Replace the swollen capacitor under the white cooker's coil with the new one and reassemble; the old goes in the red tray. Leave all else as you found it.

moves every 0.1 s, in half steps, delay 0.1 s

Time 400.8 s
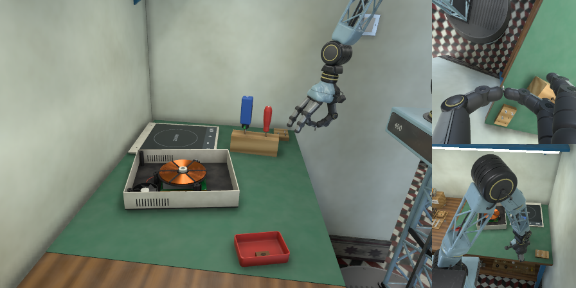C525 R597605518490599498403490477001t500485658i530594676m500510660r470595676e640430490

R402498433e451504488
R397500437499504499500e453510496
R398500438499506501500e455514500
R401500441e452512498
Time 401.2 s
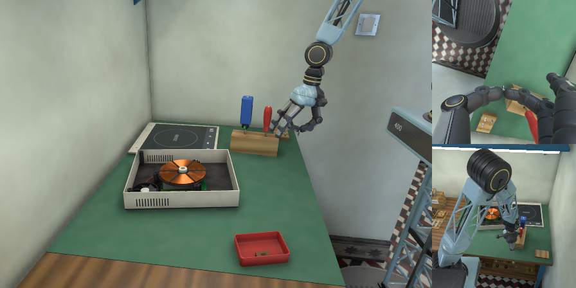C525 R572605502490599498402490481001t500485658i530594676m500510660r470595676e628431488

R407500444500504503500e445510487
R408502443499504501500
R404500441499504501500
R401500441500504503500
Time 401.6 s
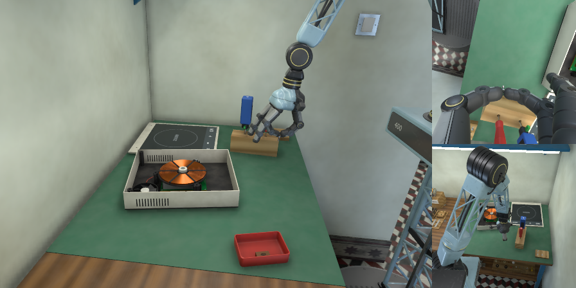C525 R554605491490599498402489484001t500485658i530594676m500510660r470595676e615434483

R400500437501506501500
R400500437
R397500437500504503500
R397500439500506503500
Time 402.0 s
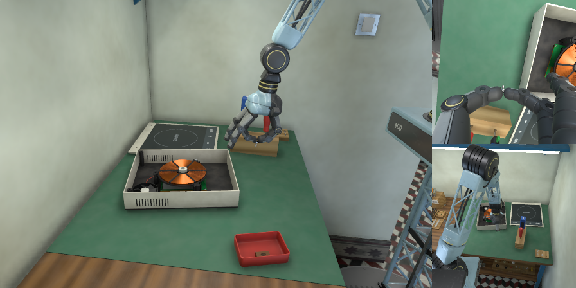C525 R532605477489599498401489487001t500486658i530594676m500510660r470595676e600437475

R397500437
R396502435500504503500
R399504435500506503500
R403510431501506501500
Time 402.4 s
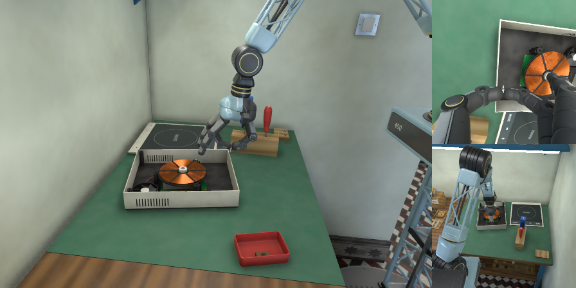C525 R506606462488599499401488492001t500486658i530594676m500510660r470595676e586443466

R407520427501504501500e436540458
R422534428500504503500
R441544435500504503500
R462546448
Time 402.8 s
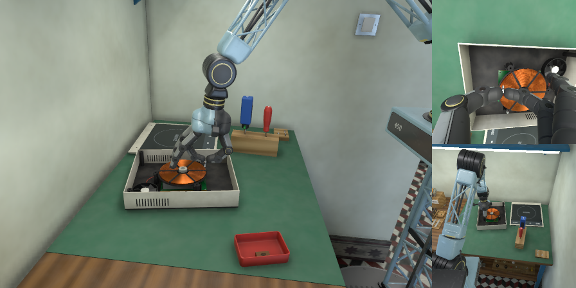C525 R492613448488599499401488495001t500485658i530594676m500510660r470595676e572453457

R480542469500502503500
R493528490
R499512499
hold
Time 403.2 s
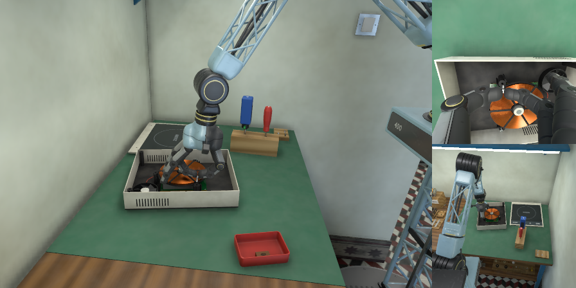C525 R489619444487599499401487496001t500486658i530594676m500510660r470595676e567458454

hold
hold
hold
hold
R501504501
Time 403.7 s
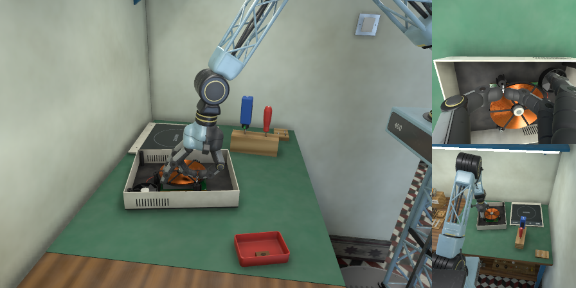C525 R489619444487599499401487496001t500486658i530594676m500510660r470595676e567457454

R501508501
R500510500
R500508500
R501506499
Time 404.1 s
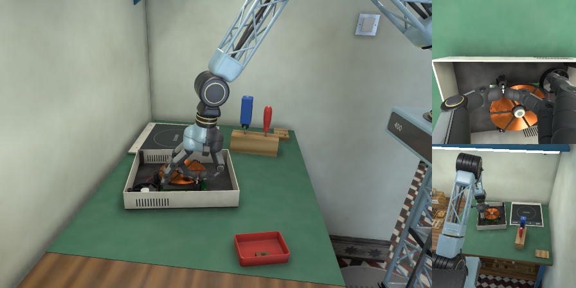C525 R489621444487599499401487496001t500486658i530594676m500510660r470595676e566459454

R501506499
R500506500
R500506500
R500504500
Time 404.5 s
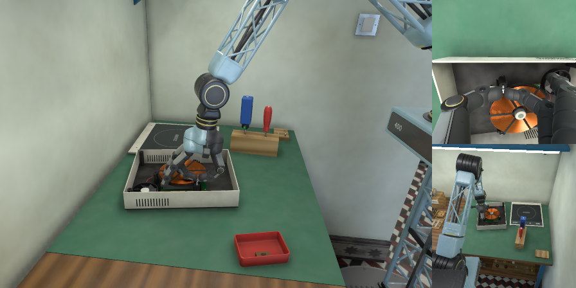C525 R489622444487599499401487496001t500485658i530594676m500510660r470595676e565459454

hold
hold
R497500500
hold
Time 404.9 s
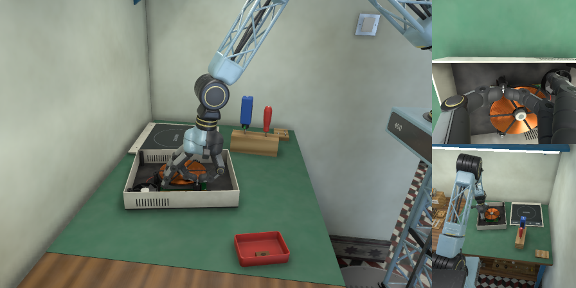C525 R489623444487599499401487496001t500486658i530594676m500510660r470595676e565460454

R497500500
R497500500
R496500498
R499500499
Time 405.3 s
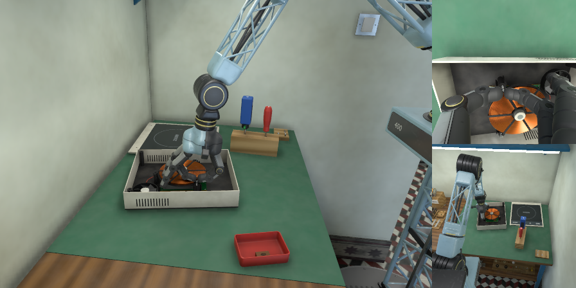C525 R488623444487599499401487496001t500486658i530594676m500510661r470595676e565460454

R501502501
hold
R503504500
R501508499
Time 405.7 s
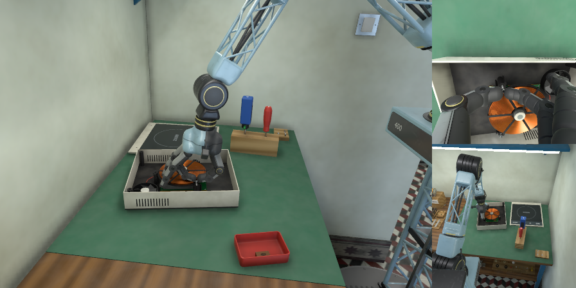C525 R489623444487599499401487496001t500486658i530594676m500510660r470595676e565460454

R500500500
hold
hold
hold
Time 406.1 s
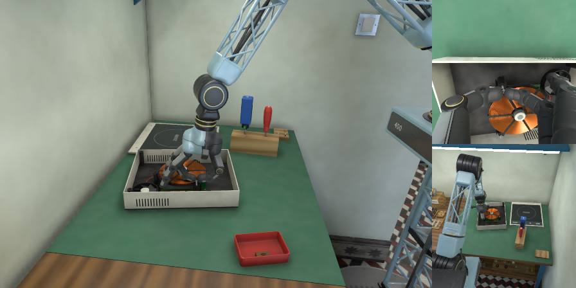C525 R488623444487599499401487496001t500486658i530594676m500510660r470595676e565460454

hold
hold
Ri500501500m500490494r500501500
R500498500t500506497m500488493
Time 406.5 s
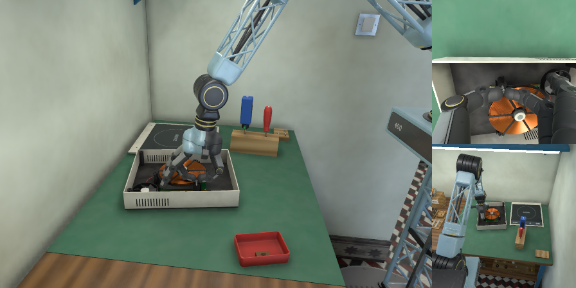C525 R488623444487599499401487496001t500486658i530595676m500510660r470595676e565460454

hold
R501498499t500507496i500499500r500499500
hold
R501500499
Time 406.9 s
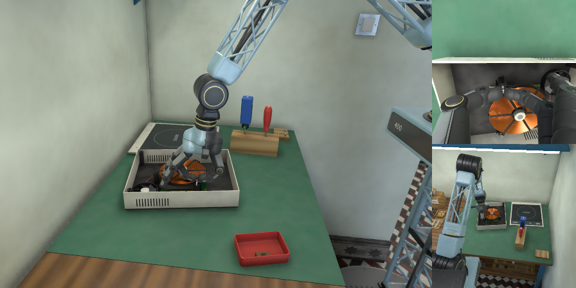C525 R489622444487599499401487496001t500486658i530594676m500510660r470595676e565460454

R501500499
hold
R500500500
R500502500
R500504500
R500504500
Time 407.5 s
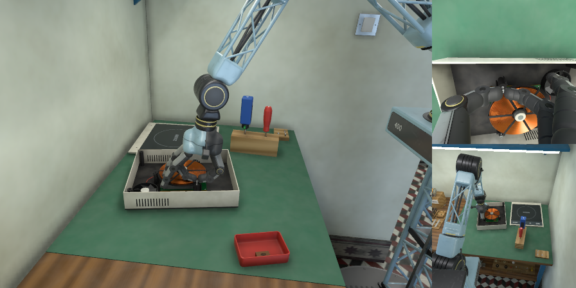C525 R489623444487599499401487496001t500486658i530594676m500510660r470595676e565460454

R500500500
hold
hold
hold
hold
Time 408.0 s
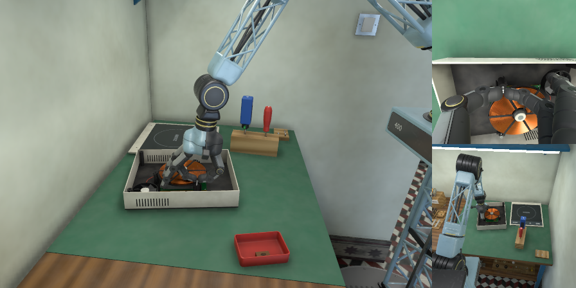C525 R489623444487599499401487496001t500486658i530594676m500510660r470595676e565460454

hold
hold
R500498500
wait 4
R501500499
hold
